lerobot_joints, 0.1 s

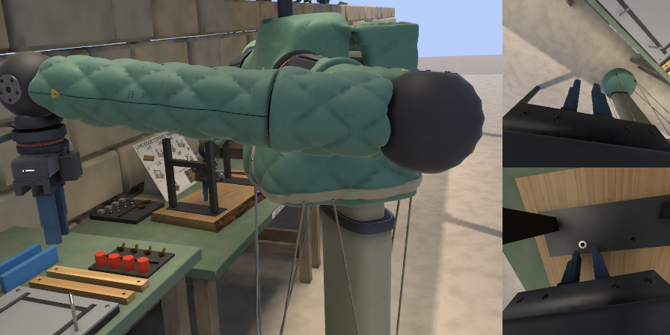R joints 67 118 -125 113 -91 31 116, 162 -745 799, 10 13 -99, 79 -62 0, 22. L joints 112 84 -104 117 96 -96 20, 598 532 1223, 0 0 -100, -24 -97 0, 22. Torso joints 800. Base. Camera 497 1268 1491, -24 -93 -27, -96 27 -6
{"right_j1.pos": 67.0, "right_j2.pos": 117.6, "right_j3.pos": -124.5, "right_j4.pos": 113.4, "right_j5.pos": -91.0, "right_j6.pos": 30.7, "right_j7.pos": 116.4, "right_grip.pos": 20, "left_j1.pos": 111.7, "left_j2.pos": 83.9, "left_j3.pos": -103.5, "left_j4.pos": 117.4, "left_j5.pos": 95.7, "left_j6.pos": -95.9, "left_j7.pos": 19.7, "left_grip.pos": 20, "t1.pos": 799.8, "forward.pos": 0.0, "left.pos": 0.0, "turn_left.pos": 0.0}

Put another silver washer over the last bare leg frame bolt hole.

{"right_j1.pos": 66.0, "right_j2.pos": 117.8, "right_j3.pos": -121.1, "right_j4.pos": 111.8, "right_j5.pos": -87.9, "right_j6.pos": 34.7, "right_j7.pos": 104.5, "right_grip.pos": 20, "left_j1.pos": 111.8, "left_j2.pos": 83.7, "left_j3.pos": -103.4, "left_j4.pos": 117.2, "left_j5.pos": 95.9, "left_j6.pos": -96.1, "left_j7.pos": 19.7, "left_grip.pos": 20, "t1.pos": 797.3, "forward.pos": 0.0, "left.pos": 0.1, "turn_left.pos": 0.0}
